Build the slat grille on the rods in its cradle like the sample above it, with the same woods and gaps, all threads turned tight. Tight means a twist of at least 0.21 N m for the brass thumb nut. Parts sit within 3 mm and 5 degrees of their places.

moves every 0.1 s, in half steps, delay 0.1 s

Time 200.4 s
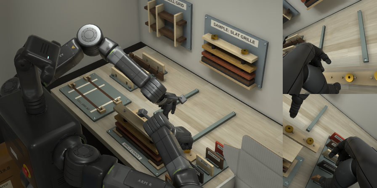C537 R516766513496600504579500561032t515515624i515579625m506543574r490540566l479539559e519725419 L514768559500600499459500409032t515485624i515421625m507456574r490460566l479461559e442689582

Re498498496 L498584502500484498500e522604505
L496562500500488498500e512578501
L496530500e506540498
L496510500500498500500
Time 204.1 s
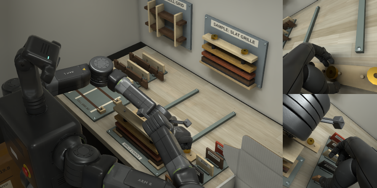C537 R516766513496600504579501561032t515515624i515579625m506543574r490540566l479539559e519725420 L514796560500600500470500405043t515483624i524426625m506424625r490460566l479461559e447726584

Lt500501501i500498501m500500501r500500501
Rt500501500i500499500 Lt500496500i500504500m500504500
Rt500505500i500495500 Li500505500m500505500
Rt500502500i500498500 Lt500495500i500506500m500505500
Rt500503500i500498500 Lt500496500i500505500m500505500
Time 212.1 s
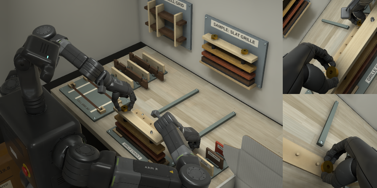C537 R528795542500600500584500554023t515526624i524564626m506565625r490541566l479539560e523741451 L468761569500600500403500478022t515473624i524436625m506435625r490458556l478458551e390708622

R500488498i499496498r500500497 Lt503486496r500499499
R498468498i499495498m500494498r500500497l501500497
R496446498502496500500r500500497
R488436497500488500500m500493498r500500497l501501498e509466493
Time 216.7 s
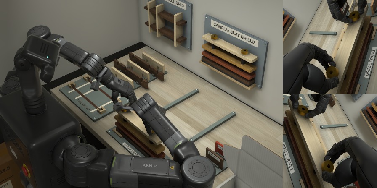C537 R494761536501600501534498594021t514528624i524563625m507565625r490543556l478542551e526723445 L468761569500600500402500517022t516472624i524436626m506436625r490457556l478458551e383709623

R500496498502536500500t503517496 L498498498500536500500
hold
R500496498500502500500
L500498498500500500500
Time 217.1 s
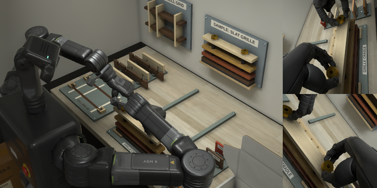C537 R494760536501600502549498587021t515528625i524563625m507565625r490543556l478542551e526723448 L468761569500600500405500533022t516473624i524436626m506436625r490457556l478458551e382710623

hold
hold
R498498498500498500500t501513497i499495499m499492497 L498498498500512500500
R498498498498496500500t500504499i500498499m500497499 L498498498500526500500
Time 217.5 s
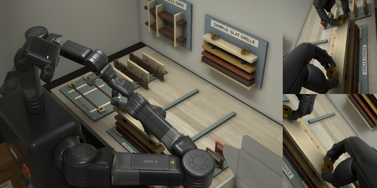C537 R494760536501600502548498588021t515528625i524563625m507565625r490543556l478542551e526723448 L468761570500600500406500535022t516473624i524436626m506436625r490457556l478458551e381710623

R498498498498496500500t500499500i500501500m500501500 L498500498500544500500
R498498498500496502500t500499500i500501500m500501500 L498500498500562500500
R498498498500494502500t500498500i500502500m500502500 L498500498500580500500e532536498
R500498498498490500500t500498500i500502500m500502500 L498500498500594500500
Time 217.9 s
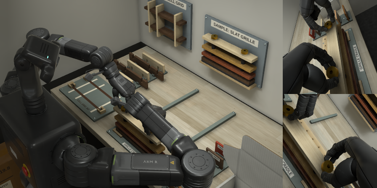C537 R494760536500600501545499589025t515526625i524565625m507567626r490543556l478542551e526723448 L468761569499600500429500570022t516473624i524436626m506436625r490457556l478458551e384714623

R500498498498476500500t500495500i500506500m500505500r500499501l500499501 L498500498500602500500
R500498498500460502500i500506500m500505500r500499502 L500498498500604500500t500483495i499509497m500507497
R498498496500436502500r500498506l500499504 L500498498500604500500
R500496496500416500500r500499504l501497505 L500500498500602500500e588506474
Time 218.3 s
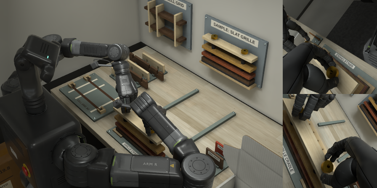C537 R494760536500600499518501598035t515521625i524571625m507572626r490542559l478541552e525724442 L468761570500600500493500600022t516473624i524436626m506436625r490457556l478458551e399720621

R500496496500406500500r500499507l501499506 L498500498500600500500e584488469
R500496498500406500500r500499505 L500498498502598500500
R500498500502402500500r500499503l500501503 L500498498502600500500e579488461
R498500500502398500500r500500501l500500502 L500500498502602500500e571470461
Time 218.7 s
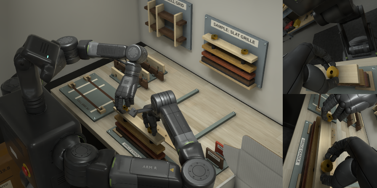C537 R495760536500600499453501588036t515521625i524572625m507572626r490540565l479540558e525724442 L468761569499600499560501580022t516473624i524436625m506437625r490457556l478458551e416718614

R498498500500396500500i499500500r500500501 L500498498500578500500e552456467
R496498498500396500500 L500498498502538500500
R496496500500396500500 L498498500
R496498500500396500500 L498498500502502498500t498483495
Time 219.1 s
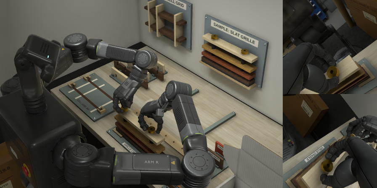C537 R495760536500600500409500542036t515521625i523572625m507572626r490540566l478539560e526727452 L468761569499600499584501554021t517472624i524436625m506437625r490457556l478458551e422713610

R498498500500396500500
R498498500500398498500e486480591
R498498500500398498500e487440579
R498498498500396498500e485410571
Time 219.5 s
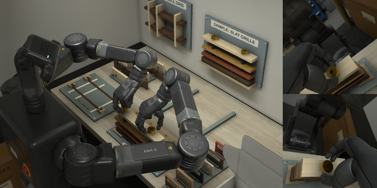C537 R494760536500600500408500461036t515521625i523572625m507572626r490540566l478539560e523723475 L468761570499600500584501554021t516472624i524436625m506436625r490457555l478458551e422712610

R500498498500422500500e485424553
R500498498500462500500
hold
hold
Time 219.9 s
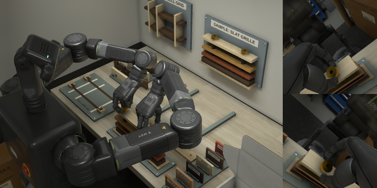C537 R494760536500600500427500432036t515521625i523572625m507572626r490540566l478539560e521713481 L468761570499600500584500554022t515472624i524436625m506436625r490457555l478458551e422713610

hold
hold
R498498498500502500500t500505500i500497500m500496500 L500498498500498500500t500488497i499507498m500505498e502494498
R498498498500504500500t500506500i500495500m500494500e500488498 L500498498500496500500t500497499i500502499m500502499e498486500
R498498498500506500500t500506500m500494500e500482498 L498498498500496498500t500501500i500499500m500499500e496484502
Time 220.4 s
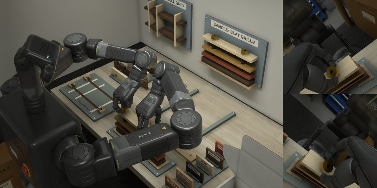C537 R494760536500600500426500432032t515523625i523570625m507570626r490540566l478539560e521712481 L468761570499600500584501555022t515472624i525435625m507436625r490457556l478458551e422711610

R500498498500506500500t500506500i500495500m500494500e500482498 L498498498500494498500t500501500i500499500m500499500e496488502
R500498498500508500500t500502499i500499500m500499499 L498498498500492500500t500502500i500498500m500498500e496492502
R498498498500514500500t501507498i500498499m500497498r500500499l500500499 L498498498500490500500t500502500i500498500m500498500
R498498498500528500500t502511497i500496499m499495497r500500497l501500497 L498498498500476500500t500505500i499494500m500494500r500501502l500501501
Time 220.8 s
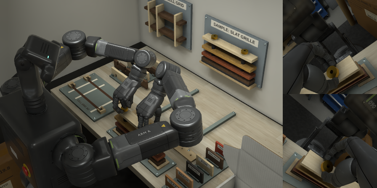C537 R494760536500600500423500436025t514527625i523567625m507566626r490540566l478539560e522710480 L468761569500600500581500559027t515475624i525433625m507433625r490457556l478458551e421709610

R498498498500544500500t502512497m499494498 L498498498500458500500r500501504l500502504
R498498498500568500500t502513497i499496499r500500497l501501497 L498496500500432500500t500502500r500502507l500501503
R498498498500590500500i499495499m500494498r500500497 L498496500500410498500l501501505
R498498498500600500500t503514496i499494498m500493498r500500497l500500498 L496498500500398500500r500500502
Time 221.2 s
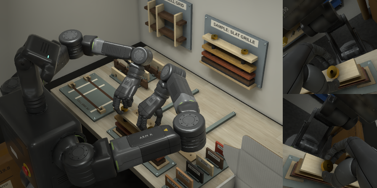C537 R495760536500600500405500470022t514528624i524566625m506565625r490540562l479540556e524711470 L468761570500600500554500584036t515479624i524428626m507428625r490459561l478460554e412711616

R498498498502604498500t503515495i499493498r500500497l500500498e512496407 L496498498500396500500r500500502l500500503e412496534
R498498498502604498500t503517495i499492498m500491497r500500497l500500498 L498498498500396500500r500500502l500500502
R498496498502602500500m500492497l500501498 L498496500500398498500r500501503e414480520
R498498498502602500500r500501498l500501498 L498498500500396498500r500500502
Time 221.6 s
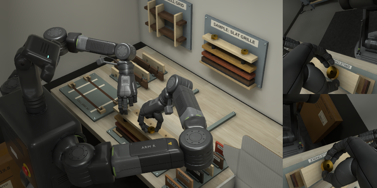C537 R494760536501600500409501542021t515529624i524565625m506565625r491540559l479540554e526710451 L468761569499600501483499598036t515478624i524428626m507428625r490459564l478460558e394709621

R498498498500600500500e490462431 L498498500500400498500l501500501e453484507
R498496498502592500500 L498496498498408498500r500500501e446462500
R498496498502582500500r499501499l500501499 L498496498498418498500
R498496498500576500500 L498496498498422498500
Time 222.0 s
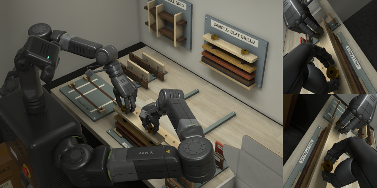C537 R494760536500600500456500590021t515529624i524565625m506565625r491541557l479541552e524702440 L468760570500600500424500565036t515478624i524428626m507428625r490460566l479460559e382701622

R498498500500574500500 L498500498500426500500
R498498500500574498500r500501499e502500506 L498498498500426500500e508498499
R498498500500578498500e511534521 L498498498500420500500e522530505
R500498500500588498500e513534543 L500500500500410500500
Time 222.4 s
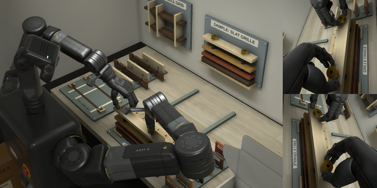C537 R494760536499600500500500600021t514529624i524565625m506565625r490542557l478542551e523699439 L468760569500600501403500525036t515478624i524428626m507428625r490460566l479460559e382698621

R500496500500578498500 L502496500500422498500e552506495
R500496500500546498500 L502494500500456498500
Rt502514496m500493498r500501500
Rt502511497i499494498m500495498
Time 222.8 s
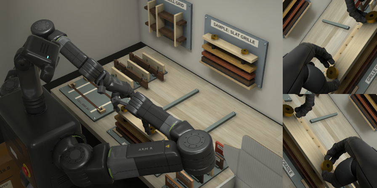C537 R494760536500600500549500587021t515529624i524565625m506565625r490542556l478542551e525703447 L468760569500600500403500475036t515478624i524428626m507428625r490460566l479460559e390702621

L498498498500500500500
Rm500495498
hold
Rt501507498i499497499m500497499 Lt500496500i500506500m500505500
R498496500500498500500t500501500i500499500m500499500 L500498498500502500500
R498498498500496500500t500499500i500501500m500501500 L500498498500504500500t500496500i500506500m500505500
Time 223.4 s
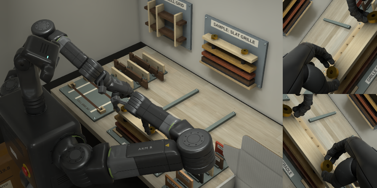C537 R494760536500600500549500587023t515528624i524565625m507565625r490543556l478542551e525703448 L468760569500600500403500475031t516477624i524431626m507430625r490460566l479460559e390702621

R498498498500494500500t500499500i500502500m500502500 L498498500500506500500t499497500i500505500m500505500
R498498498500494500500t500499500i500502500m500503500 L498498500500506500500t499497500i500503500
R498498500500492500500t500498500i500503500m500503500 L498498500500510500500t500499500m499500500
R498498500500484500500t500495500i500504500m500505500r500498502l500499501 L498500500500520500500t500495499i499503499m500503499r500500499
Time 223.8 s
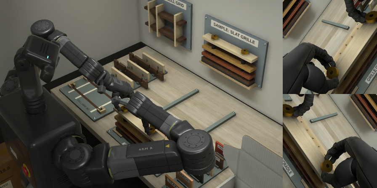C537 R494760536500600500546500589026t515526624i524567625m507567625r490543556l478542551e525703447 L468760569500600500402500478024t515474624i524436626m507434626r490460566l479460559e389702621

R498498498500468500500t500496500r500499504l501498505 L498500500500534500500t501489497i499506498m500506497r500500497l500500498
R498498498500450500500i500502500m500503500r500497505l500499503 L498498500500548500500t501484495i499509497m500508496
R500498498500436500500i500501500r500499506l500498505e494494466 L498498500500564500500m499507497r500500497l500500497e466498502
R500498500500426500500l500499504 L498498500500576500500t499485496m499508498r500500497
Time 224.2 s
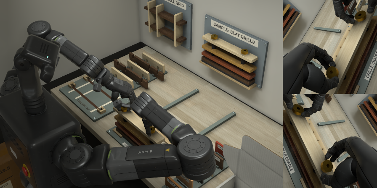C537 R494760536500600500519500598035t515522624i524571625m507572625r490540561l478540555e524704440 L468761569500600500400500506021t517472624i524437625m506435624r490460563l479460557e383703622

R500498500500422500500r500501503 L498498500500578500500m500508498r500500497l501499498
R500500500500420500500r500500502 L500498500500578500500r500500497l501499498
R500498500502418500500r500500502l501500501e509550515 L500498500500582500500e518546503
R498498498500410500500 L500498500500590498500r500499497l500500498
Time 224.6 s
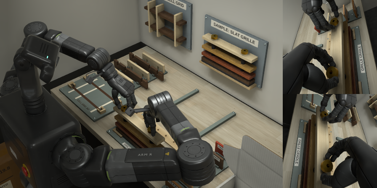C537 R495760536500600499465501594035t515522624i524572625m507572625r490540565l478539559e525708440 L468760569499600500418499558021t516472624i524437625m506436625r490460560l479459554e383707623

R498500498500404500500 L498500500500596500500
R498498500500398500500 L500498500500600500500l500500498
R498500500500396500500 L500498500500602500500r499499498
R498498500500396500500 L500498498500604500500
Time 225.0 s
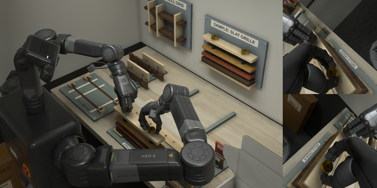C537 R495760536500600500419501558035t515522624i524572625m507572625r490540566l479539559e526715449 L468760570500600500464500593021t516472624i524437625m506436625r491459558l479459553e391714622

R498498498500396500500e494506594 L498498498500606500500t499485496r499499499l500499499e594508470
R498498498500398500500e488490591 L498498496502604500500e590490466
R498498498500398500500 L498498496502602500500
R498498498500396500500e478480587 L498498496502604500500e583486457
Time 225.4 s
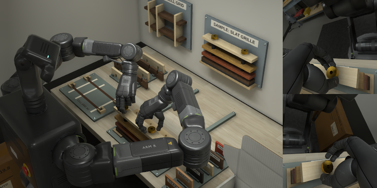C537 R494760536500600500402500479035t515522624i524572625m507572625r490540566l479539559e524716472 L468760570501600499544500590021t517472624i524437625m506436625r490458556l478458551e413715615

R498498498500406498500e475458573 L500498496502596500500e569470460
R500496498500442498500 L500498496504560500500
Re493482518 L500498496t497486496m500507497r500499499
hold
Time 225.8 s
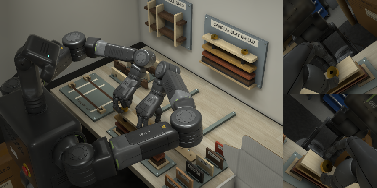C537 R494760536500600500427500432035t515522624i524572625m507572625r490540566l479539559e521710481 L468761570500600499584500555021t517472624i524437625m507436625r490458556l478458551e422711610

hold
R498500498500502500500t500503500i500498500m500497500 Lt498490497i499505499m499505498
R498500498500504500500t500505500i500496500m500495500 L500498496502498500500t500497500i500501500m500502500
R500498496500504500500t500505500m500495500 L500498496502496500500t500501500i500499500m500499500
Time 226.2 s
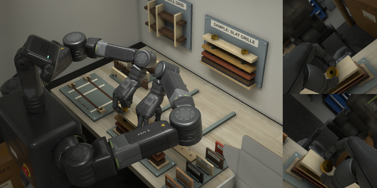C537 R494760536500600500426500432033t515523624i524571625m507571625r490540566l479539559e521710481 L468761570500600499584500555021t517472624i524437625m506435625r490457556l478458551e422711610

R500498496500506500500t500504500i500496500m500495500 L500498498502494500500t500501500i500499500m500499500
R500498498500510500500t500504500i500496500m500496500 L500498498502492500500t500502500i500498500m500498500
R498498498500516500500t500499500i500496500m500499500 L500498498502488500500t500502500i500498500m500498500e496492502
R498498498500528500500t501504499i499500500m500498499 L498498498502476500500t499505500i500493500m500494500r500501502l500501501
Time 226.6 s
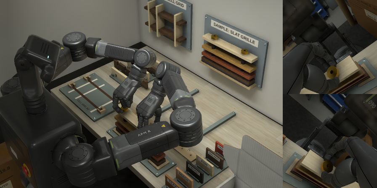C537 R494760536500600500422499437024t515527625i524566625m507566626r490540566l479539559e522710480 L468760569500600500581500559026t517475624i525434626m507433626r490457556l478458551e421711610

R498500498500544498500t501511497i499498499m499494498r500500498l500500498 L498498500500458500500t499504500i499493500r500503503l500501504
R500500498500568498500t502515496i499496499m499492497r500500497e516502445 L498500500500432500500t499503500r500502506l500501503
R498498500502588500500t502511497i500497499m500494497l501500497 L498498500500410500500t499501500i499499500r500501504l501501505e432502536
R498498498502600500500t501512497i500496499m500492497r500500497 L496498500500400500500t499500500l500500503
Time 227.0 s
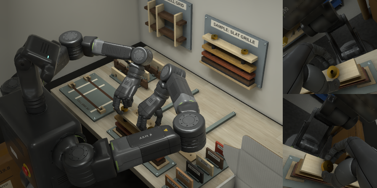C537 R495760536500600499404500471022t515529624i523565625m506566625r490540564l479539557e524710469 L468761569500600500554500584036t516479624i524427626m507428626r490460560l478460554e412711616

R498498498502602500500t501513497i499494499r500500497l501500498e512492409 L496498500500396498500r500500502l500500503e414492532
R498498498500602500500t500511497i499496499l500500498 L498498500500396498500r500500502
R500498498500602500500t501513497i499495499r500500497l500500498e500478414 L498496500500398498500r500500502e412478520
R500498500502602500500t501514496i499494498m499491497l500500498 L498498500500398500500r500500502l501500501
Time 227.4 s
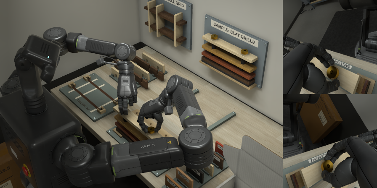C537 R494760536500600499409501542022t515529624i523565625m506566625r491540561l479539555e526708451 L468761570500600500483500598036t515479624i523428626m507427626r490460563l478460558e394709621

R500498500502600500500t501515496m499490497r500501497l500501498 L498498498500400500500r500500502
R500498498502590500500l500501498e485448451 L498498498498410498500r500500502e448458499
R500498498500580500500t500510497i500497499m500493497r499501498 L498496498498420498500l500501501
R500498498500574500500i500496499l500501499 L498498498500426500500
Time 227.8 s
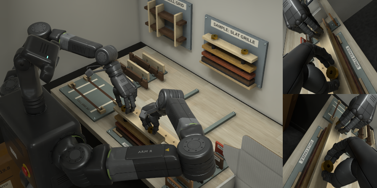C537 R494760536500600500455500589021t515529624i523565625m506566626r491541558l479540552e523698440 L468761570500600500425500566036t515479624i523428626m507427626r490460565l479460559e382701622

R500498498500572500500t500512497i499495499m500491497r499501499 L500498496500426500500
R500498498500572500500t500510498i499496499m500492498l500501499e500494504 L500498496500428500500e504498498
R500498500500576500500i499495499r500501499e511532515 L500498498500424500500e520534505
R502500500500586500500m500491497r500502499e516548535 L500500500500414500500e540548507
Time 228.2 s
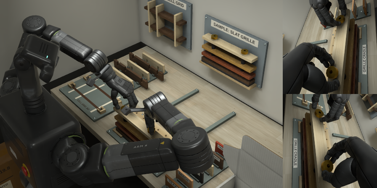C537 R494760536500600500505500600022t515529624i524566625m506567626r490542557l478542551e523697441 L468761569500600500402500520036t515479624i523428626m507427626r490460566l478461560e383700622

R502498500500582500500t500513496i499494498m500490496 L502498500500416498500
R502498498502552498500t500515495i499493498m499490496 L502496500500448498500
R500498498502520498500i499494498
R500498498500504500500t500514496 L500498498500496500500
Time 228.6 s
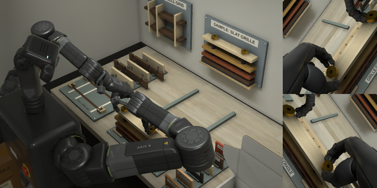C537 R494760536500600501548499588021t515529624i524565625m506566625r490543556l478542551e524700447 L468760570501600500403501475036t515479624i523428626m507427626r490460566l478461560e390703621

Rt500515495
Rt500515496
Rt500510498i499496499m500493498 Lt500496500i500504500m500505500
R502498498500498500500t500502500i500499500m500498500 L500498498500504502500t500495500i500505500m500506500
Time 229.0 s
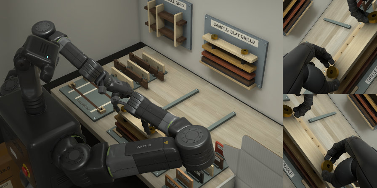C537 R494760536500600500549500587022t515529624i524565625m506566625r490543556l478542551e524700448 L468761569501600500403501474034t515478624i523429626m507429626r490460566l478461560e390703621

R502498498500496500500t500499500i500501500m500501500 Li500506500m500506500
R500498498500494500500t500499500i500502500m500502500 L500498498500506500500t499496500i500506500m500505500
R500498498500494500500t499499500i500502500m500502500 L498498498500506500500t499496500m500501500
R500498498500492500500t499498500i500502500m500503500 L498500500500510500500t500498499i500501499m500502499
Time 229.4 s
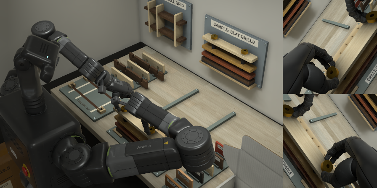C537 R494760536500600500546500589026t516526625i524567625m506568626r490543556l478542551e524700447 L468760569500600500402500478025t515474625i524435626m507434626r490460566l478461560e390703621

R500498498500486500500t499495500i500505500m500504500r500499502l500499501 L498500500500516500500t501492498i499504499m499505498r500499499l501500499
R498498498500472500500r500498505l501497503 L498500500500530500500t501486496i499507498m499508497r500500497l501500497
R496500500500454500500t500497500r500499504l501498505e496500472 L498498498500546500500t501484496i499509498m499508497
R498500500500436500500r500497504 L498498498500564500500m500508497r500500497l501500497e466498502
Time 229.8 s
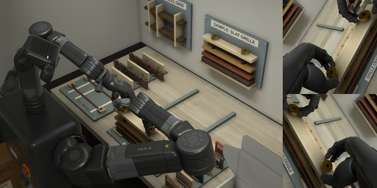C537 R494761536500600500528500596035t515522625i524572625m506572626r490542560l479539554e524701443 L468761569500600500400500498022t516472624i524435626m506436625r490460563l479461557e385704622

R500498500500426500500r500498504l500500502 L498498498500574500500t500489497i499507498m500505498r500500497l501499498
R500496498500422502500l500500502 L498498500500578498500l501499498
R500498498500424500500r500500502e504530494 L498498500500576498500t500487497i499508498m500506498r500500497l500500498
R500496500502424500500r500500502l500500502e509556511 L500498500500576500500t500489497i499507498m500505498l500500498e512508499
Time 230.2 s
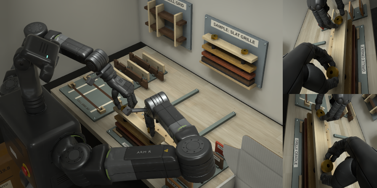C537 R494760536500600500475500597035t515522625i524572625m506572626r490540564l478539557e524703439 L468761569500600500413500549022t516472624i524435626m506435625r490460560l479460554e381705623

R498500498500416500500r500500502e512574529 L500498500500584500500t500487497i499508498m500506498r500499497l500500498
R498500498500408500500l501500502 L498498500500590500500t500489497i499507498l500499498
R500498500500402500500 L498498500500596500500t500487497i499508498
R498498500500400500500 L498498500500602500500t500485496m500507498r500499499l500499499
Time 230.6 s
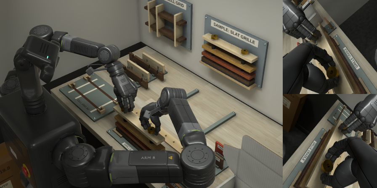C537 R495760536500600500423500564035t515522625i524572625m506572626r490540566l479539559e526715447 L468761570500600500458500591022t516472624i524435626m506436625r490459557l479459552e390710622

R496498500500398500500 L498498498500604500500t500484495i499509497l500499499e585516482
R498498500500398500500 L498498498500604500500r499499499
R498500498500396500500e490496596 L498498498502604500500r499499499e590502468
R498500498500396498500e484484595 L500498498502604500500
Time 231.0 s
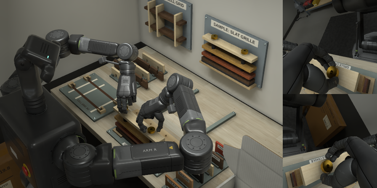C537 R494760536499600500400499505035t515522625i524572625m506572626r490540566l479539559e526718460 L468761570500600499520501598021t516472624i524435625m506436625r490458557l478458551e403713619

R498498498500396498500 L498498498502604500500
R498498498500398498500e477468581 L498498498502602500500e575492459
R500498498500428500500e480454557 L500498498502574500500
R500496498500468498500 L500498498502534500500
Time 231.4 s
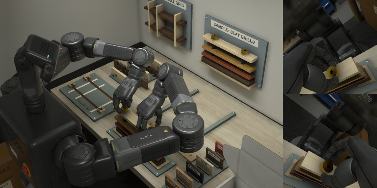C537 R494760536500600500424500434035t515522625i524572625m506572626r490540566l479539559e521711480 L468761570500600499582501558021t516472624i524435625m506436625r490458556l478458551e421712610

L498498498t498485496i498510497r500499499
hold
R500498498500500500500
hold
